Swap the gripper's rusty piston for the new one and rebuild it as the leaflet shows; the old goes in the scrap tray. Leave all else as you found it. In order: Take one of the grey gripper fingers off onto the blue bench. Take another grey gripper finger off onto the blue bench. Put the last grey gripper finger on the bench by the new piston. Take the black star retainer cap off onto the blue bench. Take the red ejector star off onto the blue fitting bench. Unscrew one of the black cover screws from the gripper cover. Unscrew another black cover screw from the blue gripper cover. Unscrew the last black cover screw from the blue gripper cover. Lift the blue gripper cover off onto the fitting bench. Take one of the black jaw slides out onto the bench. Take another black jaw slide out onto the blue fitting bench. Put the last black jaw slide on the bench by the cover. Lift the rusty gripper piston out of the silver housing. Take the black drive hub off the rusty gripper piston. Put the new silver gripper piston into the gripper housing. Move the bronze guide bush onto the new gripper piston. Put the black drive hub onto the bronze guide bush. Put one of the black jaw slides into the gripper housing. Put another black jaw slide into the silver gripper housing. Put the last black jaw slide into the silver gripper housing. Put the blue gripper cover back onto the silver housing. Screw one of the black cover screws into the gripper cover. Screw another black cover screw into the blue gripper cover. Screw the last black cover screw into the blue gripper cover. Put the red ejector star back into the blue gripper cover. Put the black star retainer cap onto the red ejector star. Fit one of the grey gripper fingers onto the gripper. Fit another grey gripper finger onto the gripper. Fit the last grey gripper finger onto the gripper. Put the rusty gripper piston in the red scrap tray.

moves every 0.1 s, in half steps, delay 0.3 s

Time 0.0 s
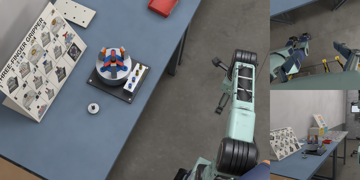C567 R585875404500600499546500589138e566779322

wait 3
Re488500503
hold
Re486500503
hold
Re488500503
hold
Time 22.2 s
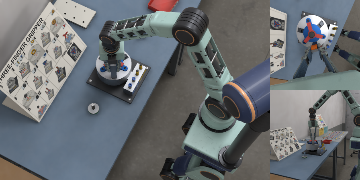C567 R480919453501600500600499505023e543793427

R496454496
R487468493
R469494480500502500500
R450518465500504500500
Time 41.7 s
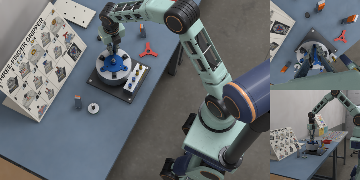C567 R480929480501600500583499556009e539805445

R496500502500392502500
R496500502500392500500
R496500500500394500500
R496500500498394502500e522518533
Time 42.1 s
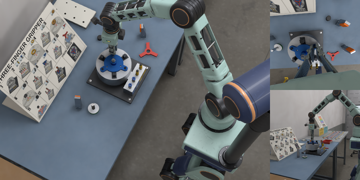C567 R480929480501600500516500599009e544807451

R496500500498392502500
R496500500498392500500
R496500498500394500500e522522531
R498500498500392502500
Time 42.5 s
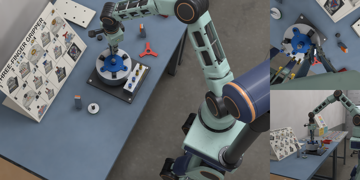C567 R479929480501600500440501580009e548810457

R498500498498394502500
R498500498498392500500
R498500498498410500515
R500500498498452500507
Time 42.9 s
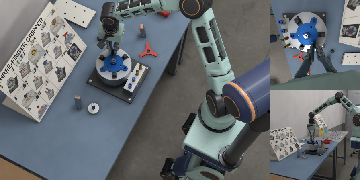C567 R479929480501600500401501513009e553815463

R500502498500484502500
R500502500
R502500500500518500500
R500500500498560500500
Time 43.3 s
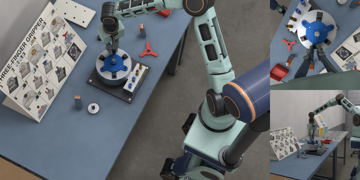C567 R479929480501600500412500453016e555818467

R500500500500592500500e487484483
R500500500500604500500
R500500500500606500500
R500500500500608500500
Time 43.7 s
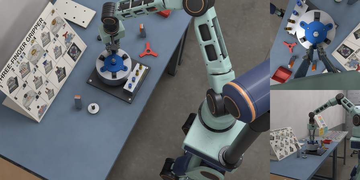C567 R479929480500600500405500470016e555817466

R498500500500608500500
R500500500500608500500
R500500500500608500500
R500500500500606500500
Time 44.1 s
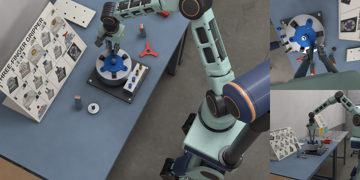C567 R479929480500600500412500547016e551812461

R500500500500606498500e480490477
R500500500500608500500
R500500500500608500500
R500500500500608500500
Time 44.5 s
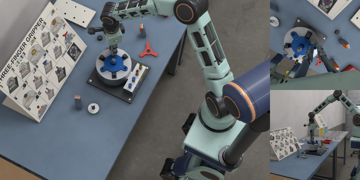C567 R479929480500600500472500596016e546809454

R498500500500608500500
R500500500500606500500
R500500500500606500500
R500500500500608500500
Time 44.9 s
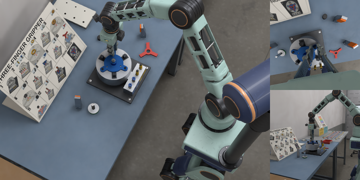C567 R479929480500600500551500586016e542806449

R500500500500608500500e482498477
R500500500500606498500
R500500500500608498500
R498502498500608500500
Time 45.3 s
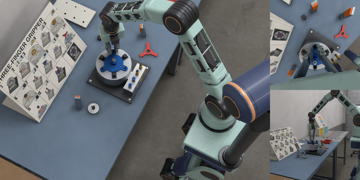C567 R479929480500600500597500523016e537805442

R500502498500608500500
R502500500500606500500
R500500500502606500500
R500500500502608498500e480502477
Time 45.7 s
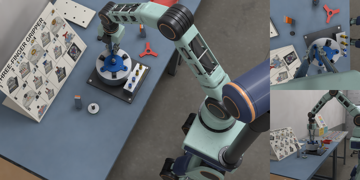C567 R479929480501600499584499446016e533805437

R500500500500590498500
R500500502500548500500
R500500500
R500500498500502500500
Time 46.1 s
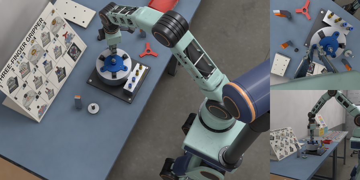C567 R479929480501600500519500402016e528805431

R500500500500500500500
R500500500500500500484
hold
hold
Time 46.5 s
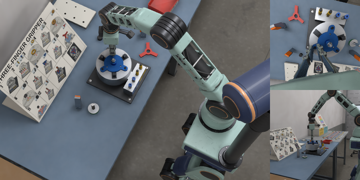C567 R479929480501600500497500400016e527805430

R500500500
R500500500500482500500
R500500500500442500500
R500500500500408500500
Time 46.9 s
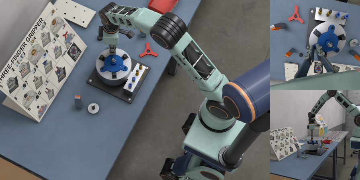C567 R479929480501600500497500400009e527805430

R500500500500394500500
R500500500498392500500
R500500502498394500500
R500500502498392502500
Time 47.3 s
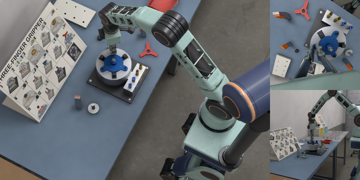C567 R479929480501600500535500406009e529805433

R500500502500392502500
R498500502500392500500e524502530
R498500502500392500500
R498500502498392500500
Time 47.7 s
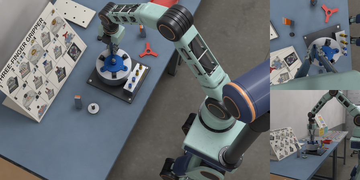C567 R479929480501600500592499460009e534805438

R498500502500392502500
R498500502500392502500
R498500502500394502500
R498500502500394500500
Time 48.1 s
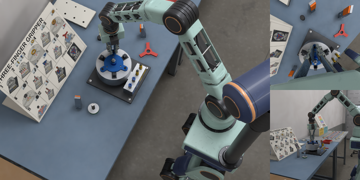C567 R479929480501600500592499539009e538805444

R498500502500392500500e524514532
R498500502498392500500
R498500502498392502500
R498500500500392502500
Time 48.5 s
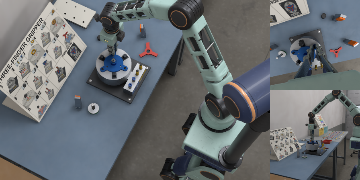C567 R479929480501600500537500593009e542807449

R498500500500394500500
R498500500500392500500
R498500500498392500500e524520532
R498500500498392502500
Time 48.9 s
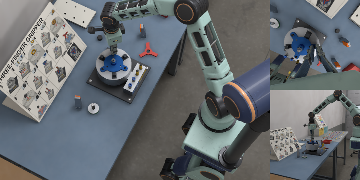C567 R479929480500600500458500591009e547810456

R498500500498392502500
R498500500500392502500
R498500500500394500500
R498500500500408500514e518524525
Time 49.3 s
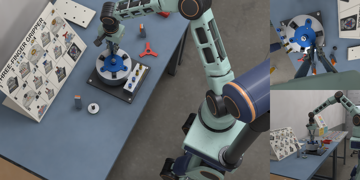C567 R479929480501600500405501532009e552814462

R500500500500450502507
R500500500
hold
R500502500498516500500
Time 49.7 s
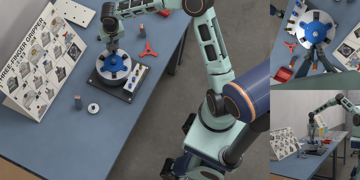C567 R479929480501600500409501458010e555818467

R500502500498558498500
R500500500500594498500
R500500498502606500500
R502500498500606500500
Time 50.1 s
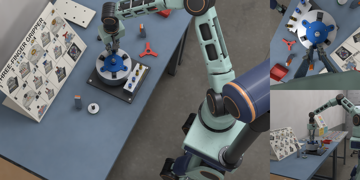C567 R479929480500600500410500456016e556819468

R500500500500608500500
R498500502500608500500e482484475
R498500498500608500500
R502500500500608500500
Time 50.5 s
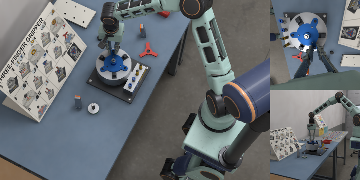C567 R479929480500600499404500528016e552814462

R500500500500606500500
R500500500500606500500
R500500500500608498500e480490475
R500500500500606498500
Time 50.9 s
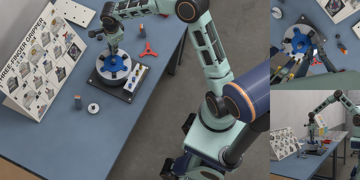C567 R479929480500600499455501589016e548810456

R500500500500606500500
R500500500502608500500
R500500500500608500500
R500500500500608500500
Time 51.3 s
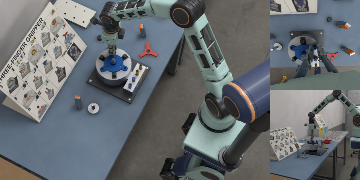C567 R479929480501600499532500595016e543807450

R500500500500606500500
R498500500500606500500e481496479
R500500500500608500500
R500500500500608498500
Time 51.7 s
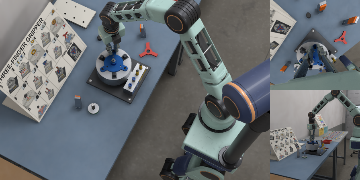C567 R479929480500600500591500541016e539805444

R500500498500608498500
R500500500500606500500
R500500500500606500500
R500500500500608500500
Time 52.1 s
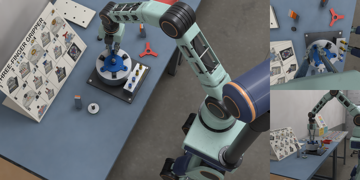C567 R479929480501600500593499463016e534805439

R500502500500608500500e482504477
R500500500500590500500
R500500500500550498500
hold
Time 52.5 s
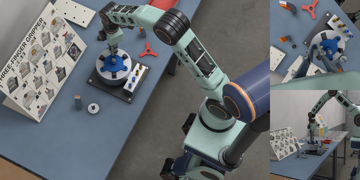C567 R479929480500600499538499408016e529805433

hold
hold
R500500500502498500484
hold
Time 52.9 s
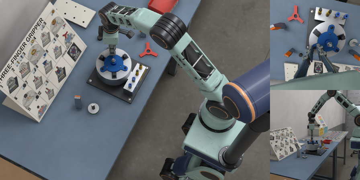C567 R479929480501600499497499400016e527806430

R500500500500500500500
hold
R500500500500484500500
R502500500500442500500
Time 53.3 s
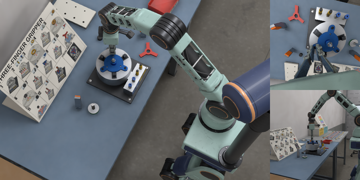C567 R479929480501600500497500400010e527805430

R502500500500408500500
R502500500500394500500
R502500502498392500500
R502500502498392500500e526498534
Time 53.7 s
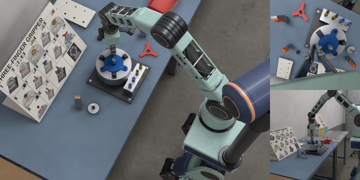C567 R479929480501600500525500403009e528805431

R500500502500392500500
R500500502500392500500
R500500504500392500500
R500500504498394500500
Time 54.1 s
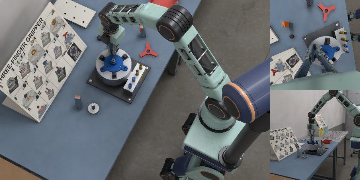C567 R479929480501600500587499451009e533805437

R500500504498392500500
R498500504500394502500e526506530
R498500502500392502500
R498500502500392500500
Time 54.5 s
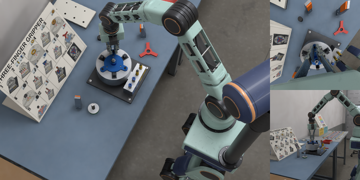C567 R479929480501600499596499529009e537805442

R498500502500394500500
R498500502500394502500
R498500502500392502500e524514532
R496500502500392500500
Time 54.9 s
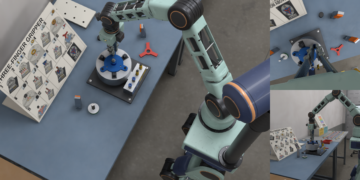C567 R479929480501600500545500589009e542806448

R496500500500394500500
R498500500498392500500
R498500500498392502500
R498500500498394502500
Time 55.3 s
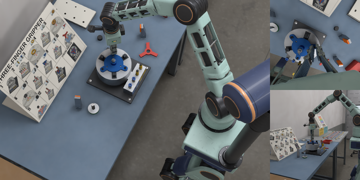C567 R479929480501600500467500594009e546809454

R498500500500392500500e522522531
R498500500500392500500
R500500500500392500500
R500500500498392502500
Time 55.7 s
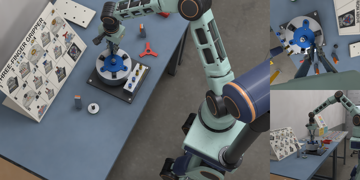C567 R479929480501600500409501542009e551812460

R500500500498408500514
R500500500500450500507
hold
hold
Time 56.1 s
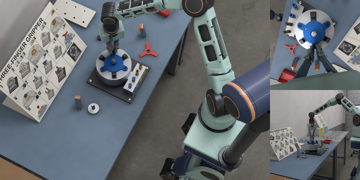C567 R479929480500600500407500464009e555817466

R500500500498518500500
R500500500498558500500e495492492
R500500500500592500500
R500500498500606500500
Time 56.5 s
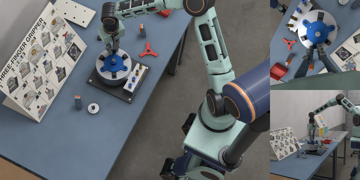C567 R479929480500600500412500453016e555818467

R500500498500608500500
R500500500500608500500
R500500500502608500500e482482475
R500500500500606500500
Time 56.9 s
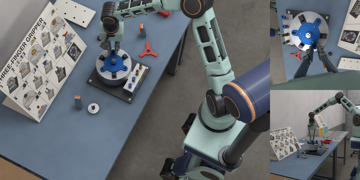C567 R479929480500600499402500518016e553815464

R500500500500608500500
R500498500500608500500
R500498498500606500500
R500500500500608500500
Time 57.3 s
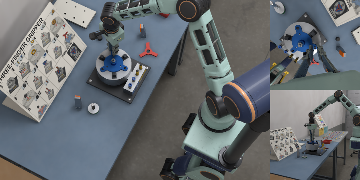C567 R479929480500600500445500584016e549811458

R500500500500608498500
R498500500500606500500
R498500500500608500500
R502500500500608500500e483494479
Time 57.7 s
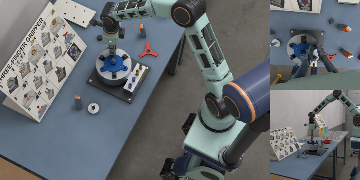C567 R479929480500600500523500597016e544807452

R500500500500606500500
R500500500500608500500
R500500500500608500500
R500500500500606500500
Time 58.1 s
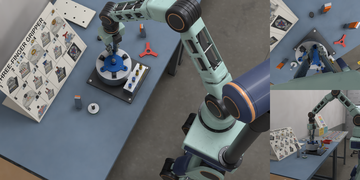C567 R479929480500600500586500551016e540806446

R500500500500608500500
R500500500500608498500
R500500500500608498500
R500500500500608500500
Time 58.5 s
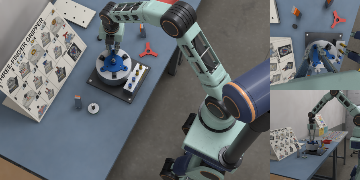C567 R479929480500600500597500474016e536805440

R500500500500608500500e482500477
R500500500500608500500
R500500500500590500500
R500500500502548498500
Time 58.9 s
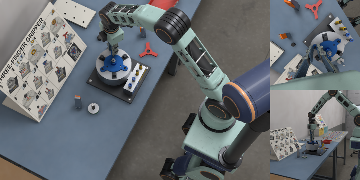C567 R479929480500600500547499412016e531805434

hold
R500500500500502500500
hold
R500500500
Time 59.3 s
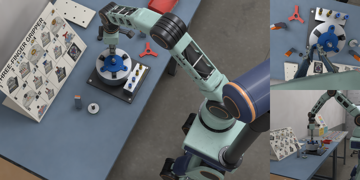C567 R479929480501600500497500400016e527805430

R500500500500498500484
hold
hold
R500500500
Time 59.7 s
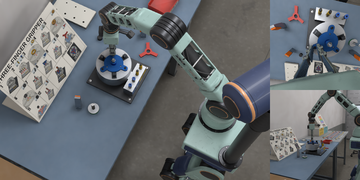C567 R479929480501600500497500400016e527805430

hold
hold
R500500500500484500500
R500500500500442500500
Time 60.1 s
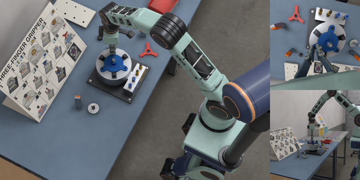C567 R479929480501600500497500400009e527805430

R500500500500408500500
R500500500500394500500e526498530
R500500500500392500500
R500500502498392500500
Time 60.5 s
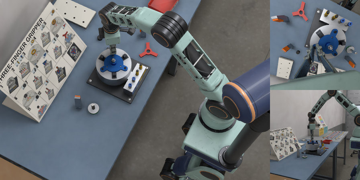C567 R479929480501600500525500403009e528805431

R500500502498392500500
R500500502500394502500
R500500502500392502500
R500500502500392500500
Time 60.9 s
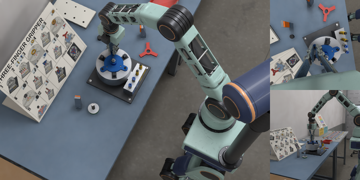C567 R479929480501600500588499452009e533805437

R498500502500394500500
R498500502500394500500e524508532
R498500502500394500500
R498500502498394500500
